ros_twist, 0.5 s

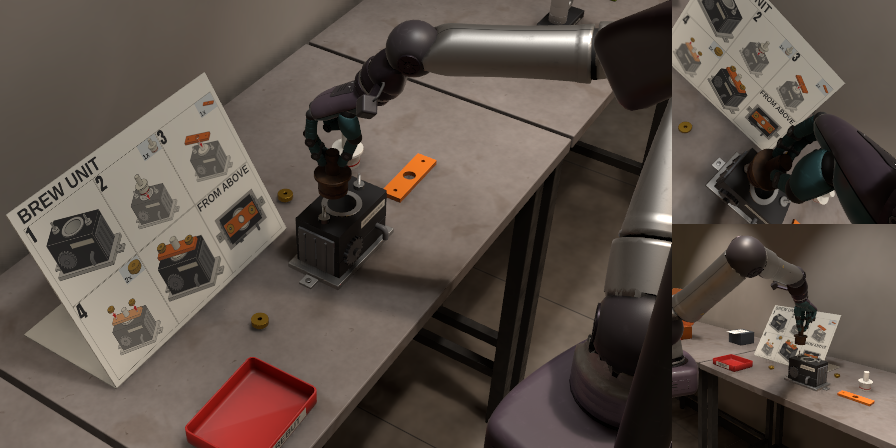R 597 55 225, 0 0 -100, 87 50 0, 13, tips 15 32 124, 24 60 125, 5 59 124, -10 41 57, -21 40 52. Base. Camera -381 792 1167, 60 -45 -66, -61 -79 0

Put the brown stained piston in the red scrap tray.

twist: {linear: {x: -0.120, y: 0.188, z: -0.034}, angular: {x: -0.01, y: 0.00, z: -0.37}}
gripper: {position: 0.000}
thumb: {thumb_x: -0.002, thumb_y: 0.002, thumb_z: -0.001}
index: {index_x: 0.000, index_y: 0.000, index_z: 0.000}
middle: {middle_x: 0.000, middle_y: 0.000, middle_z: 0.000}
ring: {ring_x: 0.000, ring_y: 0.002, ring_z: -0.002}
little: {little_x: -0.001, little_y: 0.002, little_z: -0.002}
cmd_vel: {linear: {x: 0.000, y: 0.000}, angular: {z: 0.000}}
